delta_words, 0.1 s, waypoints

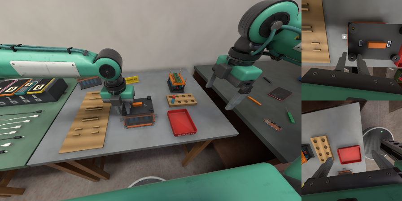R 247 242 276, 0 100 0, 14 0 -99, 110. L -118 339 279, 0 100 0, 100 0 -1, 29. Base. Head -8 45. Camera 457, 0 71 71, 100 0 0

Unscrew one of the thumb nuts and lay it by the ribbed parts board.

R right 0 L right 1 cw 30 B500500500 E501500
